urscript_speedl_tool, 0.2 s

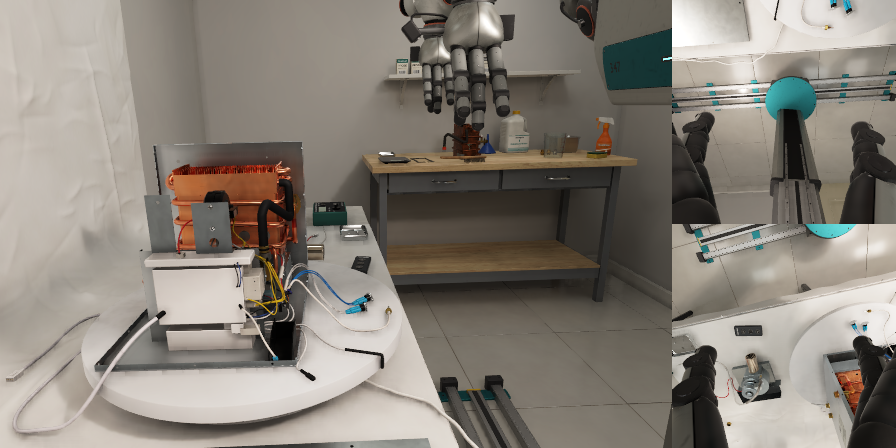R 229 8 1069, 0 100 0, -11 0 -99, 126, tips 0 -76 145, 23 103 129, 0 74 147, -23 103 129. L 189 20 655, 0 100 0, 11 0 99, 126, tips 0 76 145, 23 -103 129, 0 -74 147, -23 -103 129. Base. Camera 475, -1 26 97, 100 3 0

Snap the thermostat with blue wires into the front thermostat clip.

speedl(in_tool([0.000, 0.000, 0.000, 0.00, 0.00, 0.00]), a=5) # right
rq_move(0) # right
set_thumb([0.000, 0.000, 0.000]) # right
set_index([0.000, 0.000, 0.000]) # right
set_middle([0.000, 0.000, 0.000]) # right
set_ring([0.000, 0.000, 0.000]) # right
speedl(in_tool([0.000, 0.000, 0.000, 0.00, 0.00, 0.00]), a=5) # left
rq_move(0) # left
set_thumb([0.000, 0.000, 0.000]) # left
set_index([0.000, 0.000, 0.000]) # left
set_middle([0.000, 0.000, 0.000]) # left
set_ring([0.000, 0.000, 0.000]) # left
set_base([0.006, -0.046, -0.25])
